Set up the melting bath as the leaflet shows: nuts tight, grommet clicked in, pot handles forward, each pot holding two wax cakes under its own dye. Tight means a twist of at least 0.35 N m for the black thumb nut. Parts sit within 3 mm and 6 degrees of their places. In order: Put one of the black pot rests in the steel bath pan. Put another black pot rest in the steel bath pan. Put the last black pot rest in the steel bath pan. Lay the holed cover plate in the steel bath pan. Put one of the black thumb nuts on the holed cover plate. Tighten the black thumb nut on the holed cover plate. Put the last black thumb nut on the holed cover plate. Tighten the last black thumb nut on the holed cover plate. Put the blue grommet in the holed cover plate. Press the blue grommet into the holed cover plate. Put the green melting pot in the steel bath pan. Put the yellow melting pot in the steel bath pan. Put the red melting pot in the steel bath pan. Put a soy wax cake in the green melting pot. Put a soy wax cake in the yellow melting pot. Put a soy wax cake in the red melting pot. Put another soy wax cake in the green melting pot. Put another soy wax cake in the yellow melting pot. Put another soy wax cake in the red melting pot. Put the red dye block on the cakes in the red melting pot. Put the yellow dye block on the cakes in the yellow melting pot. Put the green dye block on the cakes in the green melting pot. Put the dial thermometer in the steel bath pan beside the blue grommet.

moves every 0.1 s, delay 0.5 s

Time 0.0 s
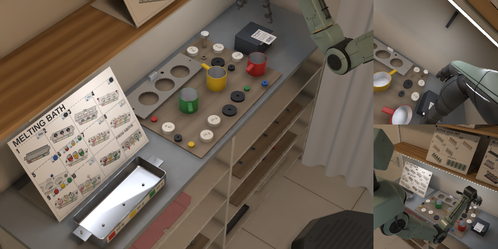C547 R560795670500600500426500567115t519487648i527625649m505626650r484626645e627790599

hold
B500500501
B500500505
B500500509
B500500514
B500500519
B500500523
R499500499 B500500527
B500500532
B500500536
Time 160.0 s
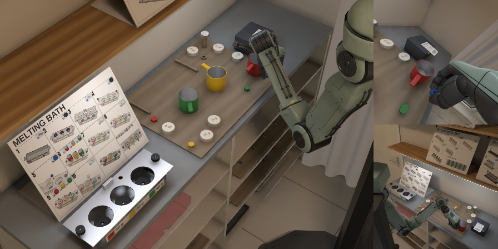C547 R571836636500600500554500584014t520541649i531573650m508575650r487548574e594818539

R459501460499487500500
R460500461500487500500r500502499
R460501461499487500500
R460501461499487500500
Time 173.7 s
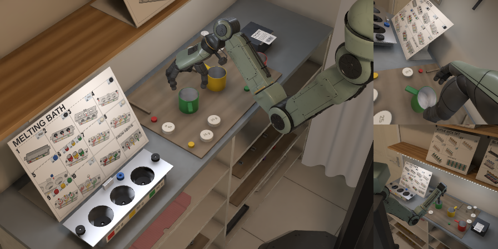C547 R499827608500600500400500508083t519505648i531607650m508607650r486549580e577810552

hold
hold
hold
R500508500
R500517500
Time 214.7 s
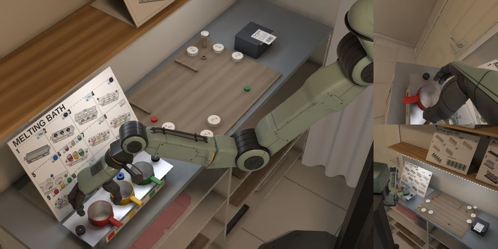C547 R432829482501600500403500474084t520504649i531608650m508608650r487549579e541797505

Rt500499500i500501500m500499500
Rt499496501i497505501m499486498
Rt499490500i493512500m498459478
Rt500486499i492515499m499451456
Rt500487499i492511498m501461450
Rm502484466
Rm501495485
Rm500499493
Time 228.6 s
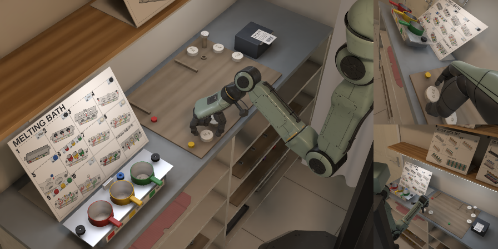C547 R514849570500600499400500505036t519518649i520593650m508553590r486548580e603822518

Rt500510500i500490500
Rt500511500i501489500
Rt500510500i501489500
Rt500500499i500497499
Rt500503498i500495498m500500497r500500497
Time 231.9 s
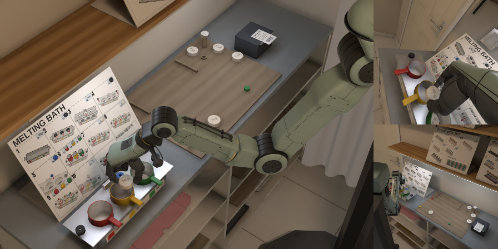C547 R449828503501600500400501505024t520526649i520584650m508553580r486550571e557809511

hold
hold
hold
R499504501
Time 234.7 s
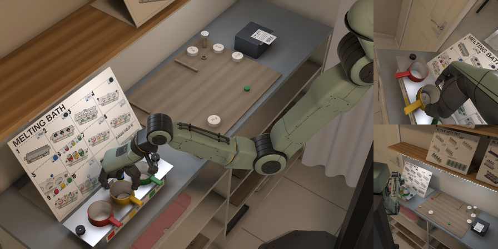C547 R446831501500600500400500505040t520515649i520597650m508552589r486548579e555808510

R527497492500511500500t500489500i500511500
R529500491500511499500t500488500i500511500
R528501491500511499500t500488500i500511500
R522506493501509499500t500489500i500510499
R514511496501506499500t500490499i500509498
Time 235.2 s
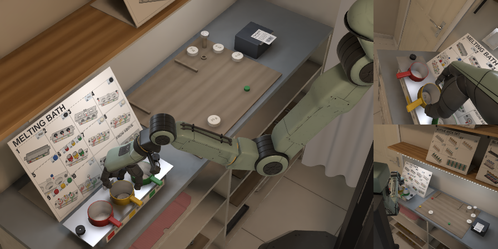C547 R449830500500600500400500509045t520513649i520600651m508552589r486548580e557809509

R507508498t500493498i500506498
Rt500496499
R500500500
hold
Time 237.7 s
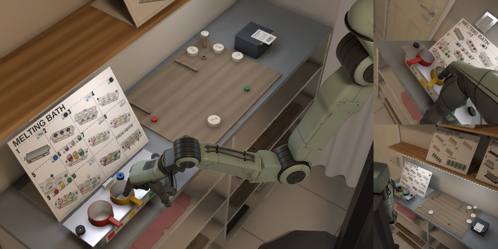C547 R465840495500600500405500531081t519487647i519622649m508552582r486547574e572816506

R496502501i500501500m499499499r500500499
R496495501m500500499
R498486500m501500499r500499499
R499473500m501500499
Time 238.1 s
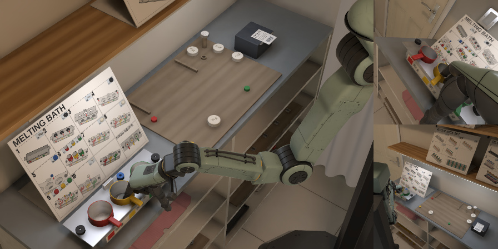C547 R465845495500600500405500531081t519487647i519623649m507551581r486546573e574816507

R499465501
R490469503500496500500r500500499
R479479506500491500500
R469489509500487499500
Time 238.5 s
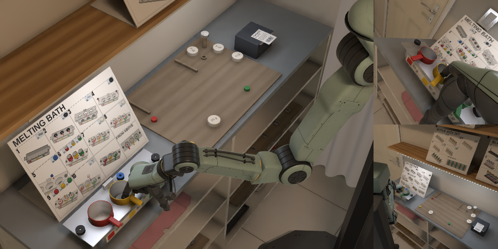C547 R464843495500600500405500531081t519487647i519624649m506550580r486546572e573816507

R465497511500485500500
R471499510499488500500
R480499507499491500500
R490499503500495501500
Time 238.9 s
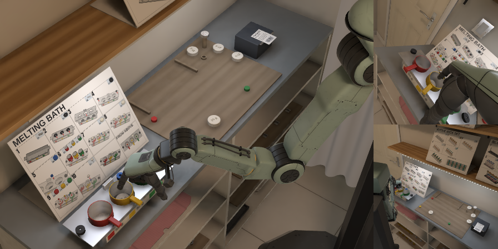C547 R461830496499600500404499526081t519487647i519624649m507550579r486545571e567814506

hold
hold
hold
hold
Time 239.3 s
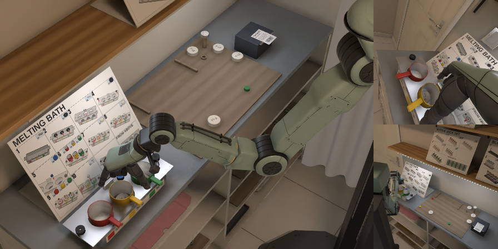C547 R448829501501600500400501508081t519487647i519624649m507550579r486546571e556808509

hold
hold
Ri500501500m501503511r500503509
hold
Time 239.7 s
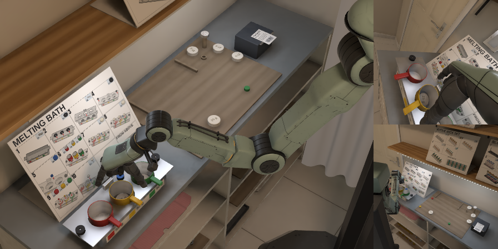C547 R446829501500600500400500505081t519487647i519624649m507550579r486546571e554807510

hold
hold
hold
hold
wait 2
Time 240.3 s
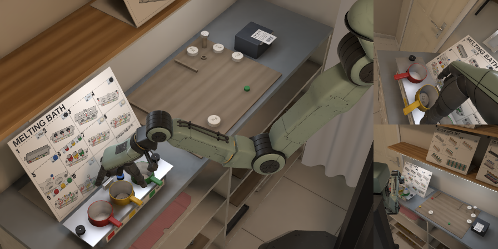C547 R446829501500600500400500505082t519487647i519624649m508551587r486547578e554807510

hold
R508496509t500503501i500496501
R517493520t500507501i500493501
R525494530t500510501i500491501
R530496537t500511500i500493499
R533498540t500510500
R533499541t500510500
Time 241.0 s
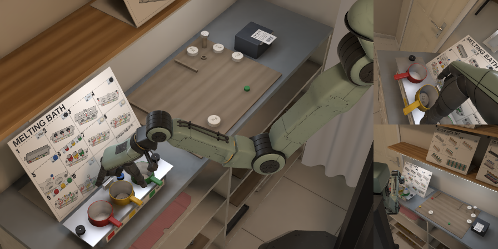C547 R446829501500600500400500505082t519487647i519623649m508553590r486549580e554807510

R533500541t500511500i500498499
R534500541t500511500i500494500
R535501542t500511500i500490500
R535501542t500503500i500489500
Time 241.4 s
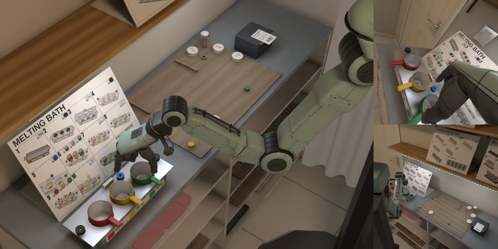C547 R458826515499600500400499505063t520499649i520609652m508553590r486549580e562811515

R535500542t500503500i500490500
R534500542t500502500i500496500
R534501543i500497500
R535501543t500499500
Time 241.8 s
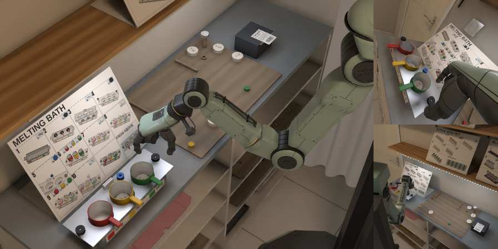C547 R473826533499600500400499505048t520512649i520605650m508553590r486549580e573816520

R535501542t500503500i500494500m500500498r500500498
R534501541t500501500i500499500m499500500r501500500
R533501541t500502500i500499500r501500500
R533503541t500501500i500502500m500500501r500500501
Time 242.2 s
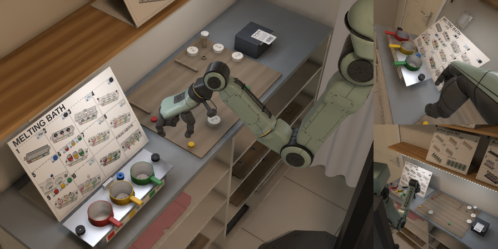C547 R489826551499600500400499505039t520516649i520595650m508553590r486549580e582818524

R533507541
R531510538
R523513528i500501500
R514515517
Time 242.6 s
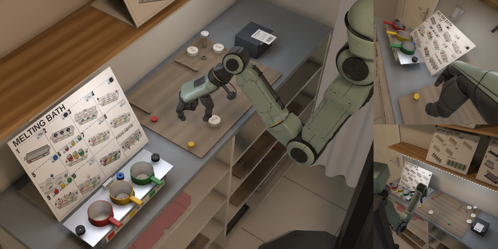C547 R504826569499600500400499505035t520518649i520592650m508553589r487549579e589819528

R506510507
hold
R500500500
hold
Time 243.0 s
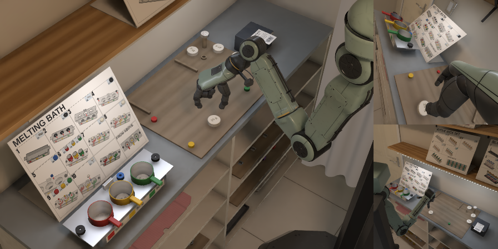C547 R519829585499600500400499505035t519518649i520593650m508553590r487549580e593820532

hold
hold
hold
R500512500
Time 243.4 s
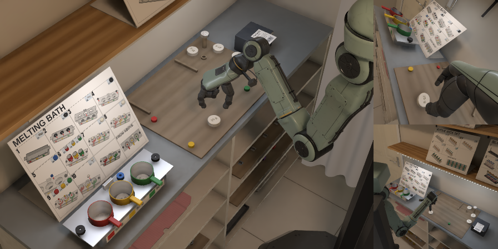C547 R521833588500600500400500505036t519518649i520594650m508553590r487549580e594820532

R501524500
R501531500
R500532500
R500527500
R500518500
R501509500
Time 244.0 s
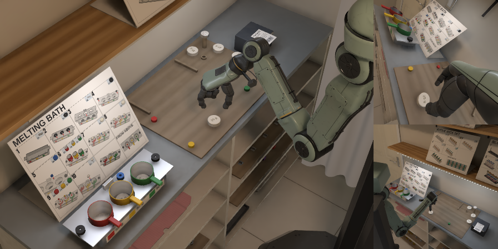C547 R521835588500600500400500505036t519518649i520594650m508553590r487549580e595820531

hold
hold
hold
Rt500502500i500498500
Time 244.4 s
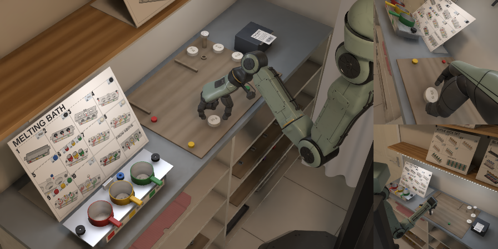C547 R521848588500600500400500505036t519518649i520594650m508553590r487549580e598821527

Rt500505500i500495500
Rt500509500i500491500
Rt500511500i500489500
Rt500511500i501489500
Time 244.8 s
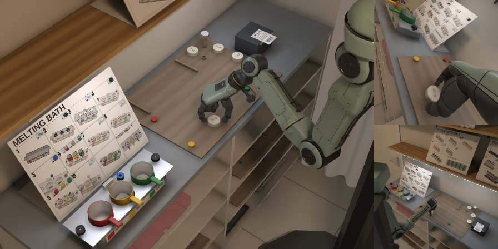C547 R521850588500600500400500505036t519518649i520594650m508553590r487549580e599821526

Rt500499500i500498500
Rt500502499i500495499m500500498r500500499
Rt500503498m500499496r500500496
R499498500t501508499i501493499
R499486499m500500496r500500496
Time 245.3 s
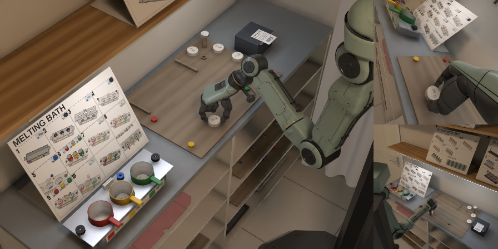C547 R521850588500600500400500505024t519526649i520585650m508553590r487549580e599821526

R498473497m500500496r500500497
R493465492m500500496r500500497
R488462485m500500497r500501497
R480466476
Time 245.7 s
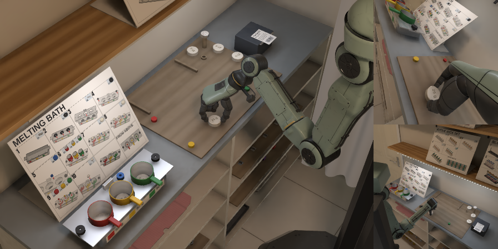C547 R521850588500600500400500505024t519525649i520584650m508552587r487549577e599821526

R475474468
R471482463
R468489461
R467494459m500501499
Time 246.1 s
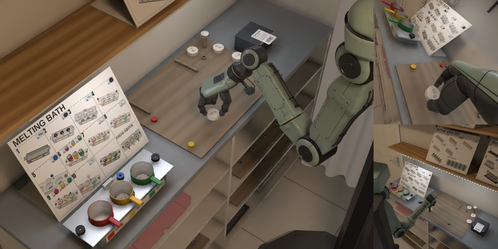C547 R519838586500600500400500505023t520526649i520584651m508552582r487549573e597821528

R466498458
R466500458
R466500458
R466500458
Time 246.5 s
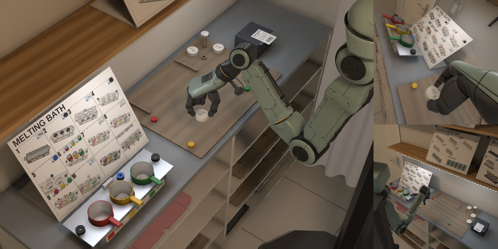C547 R507827572500600500400500505023t520526649i520584651m508552581r487550572e591820529

R466500458
R466499458
R466500458
R465500458
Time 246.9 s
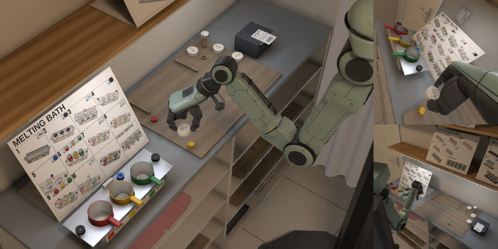C547 R492826554501600500400501505023t520526649i520584651m508553580r487550572e585819526

R465500458
R466500458
R466500458
R466500458
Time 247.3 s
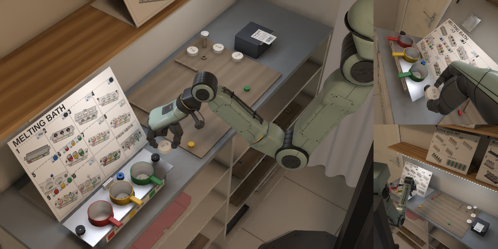C547 R477826535501600500400501505023t520526649i520584651m508553580r487550572e577817522

R466500458
R466500458
R466501459
R467502460
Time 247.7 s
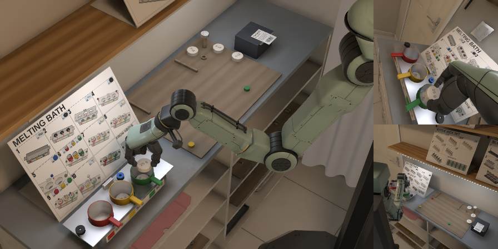C547 R461826517501600500400501505023t520526649i520584651m508553580r487550572e566813517

R469503462
R475505470
R483507480
R491505491
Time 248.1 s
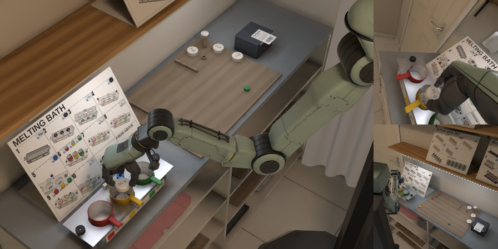C547 R446826498501600500400501505023t520526649i520584651m508553580r487550572e554807510

hold
hold
hold
hold
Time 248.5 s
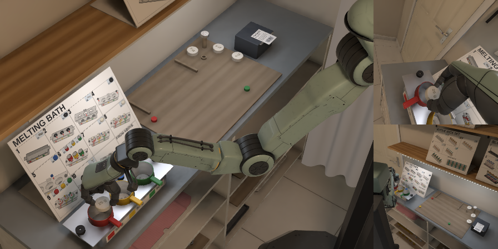C547 R433828483501600500400501505023t520526649i520584651m508553580r487550572e544799502

hold
hold
R499504501
R498508502
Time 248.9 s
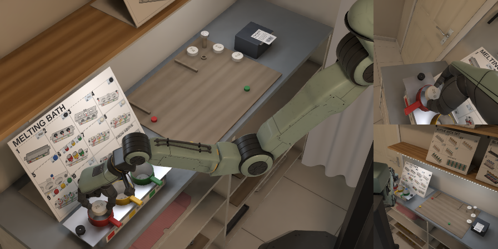C547 R432829482500600500400500505023t520526649i520584651m508553580r487550572e542798501

R499506501
R500502500
hold
hold
Rt500503499i500496499
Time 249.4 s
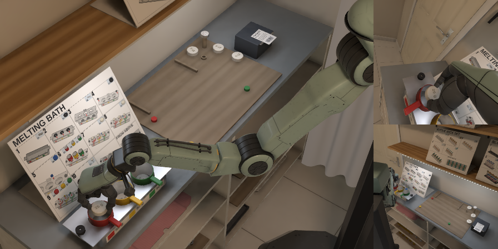C547 R432830482500600500400500505023t520526649i520584651m508553580r487550572e543798501

Rt500501500i500499500
Rt500499500i500501500
hold
Rt500499500i500501500
Rt500499500i500501500
Rt500495500i499505500
Rt500493500i500508500m500499505r500499504
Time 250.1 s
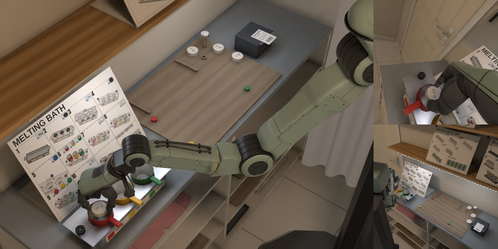C547 R431831482500600500400500505025t519525649i520585651m508553580r487550572e543798501

Rt500490499i500510499m500499506r500499506
Rt500494499m500500507r500499506
Rt500497500m500500505r500500504
Ri500501500
hold
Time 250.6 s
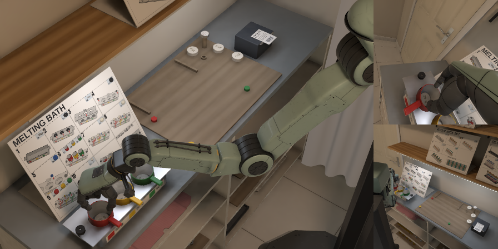C547 R431831482500600500400500505027t519524649i520587651m508553580r487550572e543798501

Rr500500501
hold
hold
R507495498500503500500t500497500i500503500
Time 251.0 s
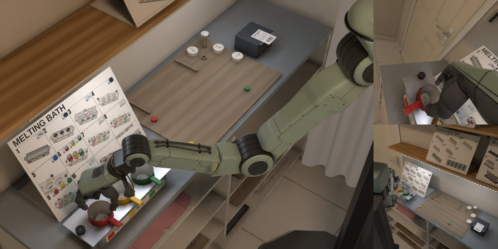C547 R431831482500600500400500505040t519515648i520597650m508553588r487548578e543798501

R514491496500506500500t500493500i500507500
R522493494500508500500t500490500i500510500
R527497493500510500500t500488500i500511500
R529500491500512500500t500488500i500511500
R528501492500512500500t500488500i500511500
R521506494500509499500t500489500i500511500
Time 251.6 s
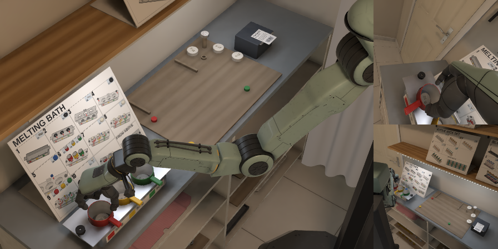C547 R432831482500600500400500507041t519515649i520597650m508552589r487549580e543799501

R514511496501505499500t500490499i500510499
R507508498501502499500t500493499i500507499
R502503499500501499500
hold
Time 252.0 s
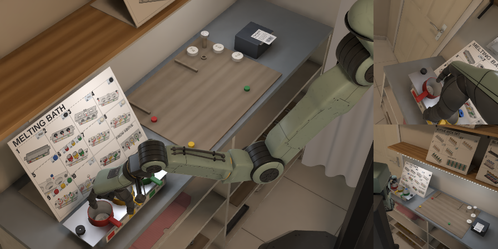C547 R443829479499600500402499522061t519502649i519611650m508552589r487549580e551804498

hold
hold
hold
hold
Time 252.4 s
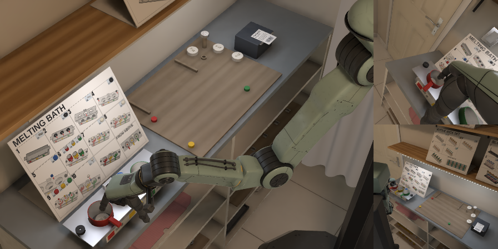C547 R450832477499600500405499530081t519488648i519624649m508552589r487549580e556807497

Rm500500498r500500498
hold
hold
Rm500500498r500500498
hold
hold
Rm500500498r500499499
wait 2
R500506500m500500498r500499499
R500512500
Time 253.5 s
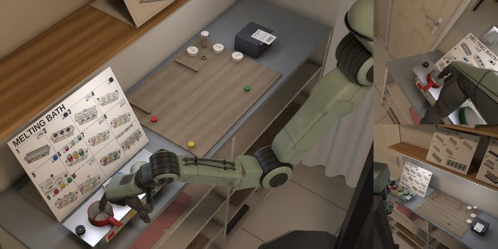C547 R450832476500600500405500531082t519487648i519625648m508552585r487548576e556807497

R501514500
R500514500m500499499r500500499
R500514501
R500513501r500500499
R501513500m499499499r500499499
R501512500
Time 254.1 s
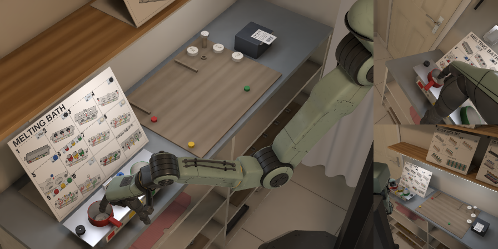C547 R450834476500600500405500531082t519487647i519625648m508552583r487547575e557807497

R500510500r500499499
R499508500m499499499
R498505499r500500499
R498501498m499499499r500500499
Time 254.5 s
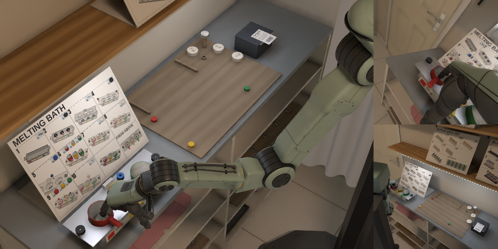C547 R450840477500600500405500531082t519487647i519625648m508552582r487547574e558808498

R498494498m500499499
R499485499r500499499
R499472500m500500499
R498465501500499500500m500500499
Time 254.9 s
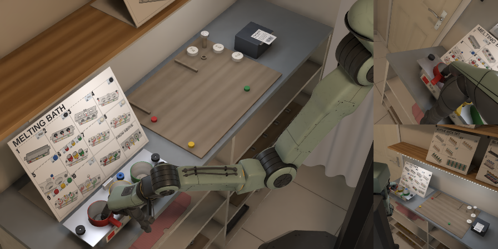C547 R450845477500600500405500531081t519487647i519625648m507551581r487546573e559809498

R489469504500495500500r500500499
R478479507500491499500m500499499
R469491510500488499500
R465497512500486500500m500499499
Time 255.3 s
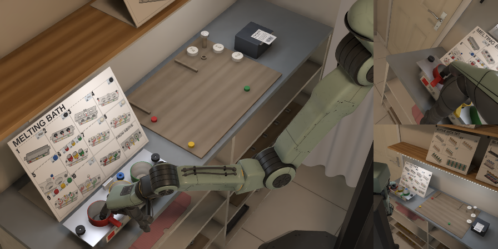C547 R449842476500600500405500531081t519487647i519625648m507549580r487546572e558808497

R471499510500488501500
R479499507499491501500m500500499
R489500503
R497500501500499501500
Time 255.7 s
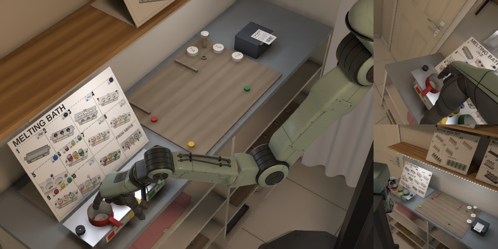C547 R445829478500600500403500524081t519487647i519625648m507549579r487545571e552804497

hold
hold
hold
hold
